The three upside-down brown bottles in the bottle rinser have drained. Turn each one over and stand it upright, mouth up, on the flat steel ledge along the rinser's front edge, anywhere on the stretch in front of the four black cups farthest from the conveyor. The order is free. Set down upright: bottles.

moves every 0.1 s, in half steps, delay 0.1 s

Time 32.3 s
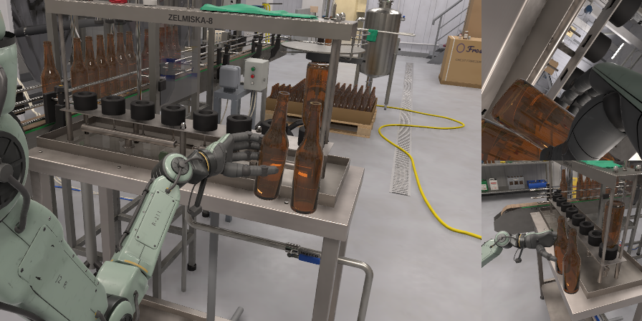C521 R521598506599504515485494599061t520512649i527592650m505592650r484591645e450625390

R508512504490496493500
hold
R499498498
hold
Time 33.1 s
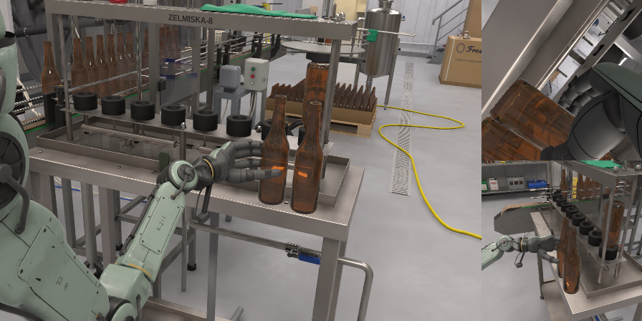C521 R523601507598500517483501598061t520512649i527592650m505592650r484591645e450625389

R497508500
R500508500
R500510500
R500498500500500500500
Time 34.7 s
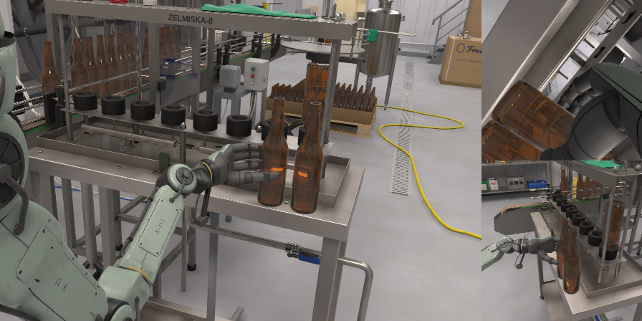C521 R522602507598500517483501598065t519510649i527593650m505594650r484592645e450625389

R490498497t500496500i500506500m500506500r500506500
R485498497t500494500i500511500m500510500r500512500
R479498496t500494500i500510500m500510500r500512500
R473496498t501498500
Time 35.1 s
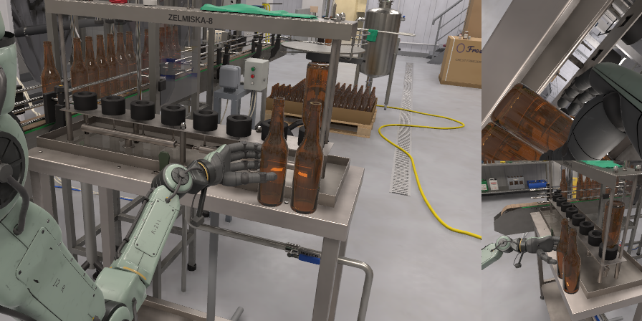C521 R519602507598500518482501598077t519506649i527602650m505602650r484601645e449626388

R465484507500504500500t501501500
R456472518500508500500
R458454534499512498500t500502500
R465440549502512499500
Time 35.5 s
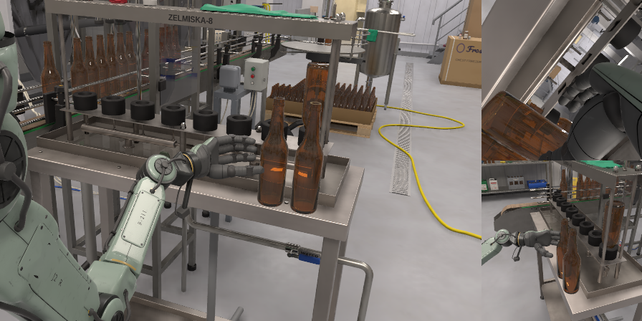C521 R511598509599499514486501599081t520505649i527606650m505606650r484606645e446625391

R482432562503512500500
R501432567502510499500
R526434568502508499500
R545442566501506502500
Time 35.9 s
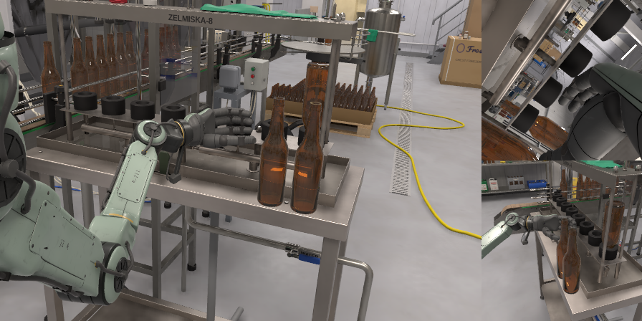C521 R509583522600498504496500600081t520506649i527606650m505606650r484606645e444612408

R562452561501506502500
R572462555
R574472547498502501500
R569478538
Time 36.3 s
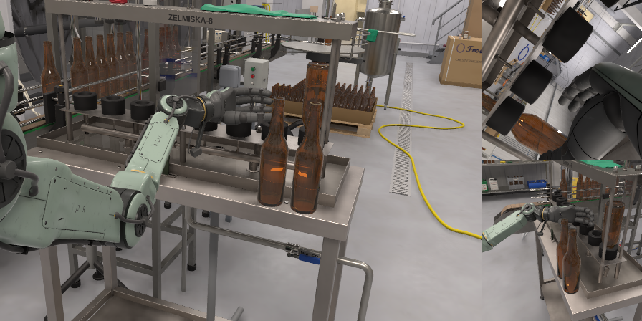C521 R522573535600498499501499600081t520506649i527606650m505606650r484606645e450594423

R558486526500500503500
R546492518
R526496511
R510500503498498501500
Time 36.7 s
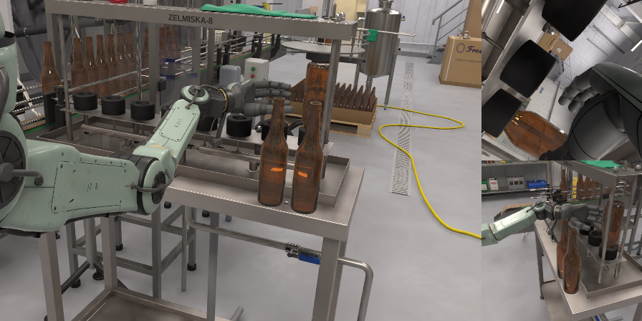C521 R533570541600499498502500600081t520506649i527606650m505606650r484606645e457581429

hold
hold
hold
hold
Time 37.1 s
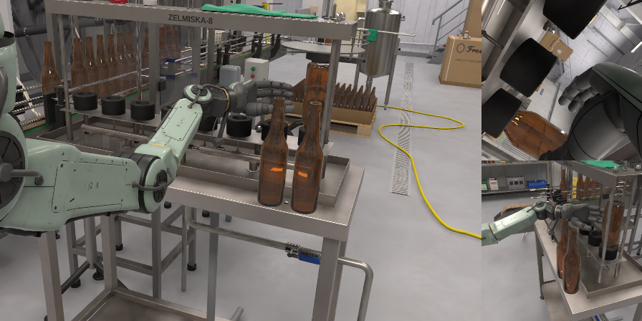C521 R534570541600500498502501600081t520506649i527606650m505606650r484606645e457580429

R501500502
R501500502
hold
hold
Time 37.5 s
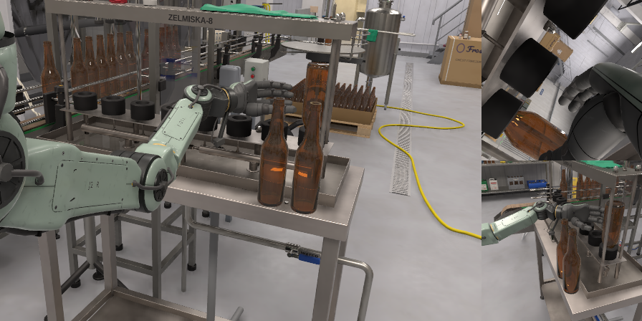C521 R534570541600500498502501600081t520506649i527606650m505606650r484606645e458580429

R534500499
R567500499
R573500497
R553500497t500502500i500499500m501498500r500498500
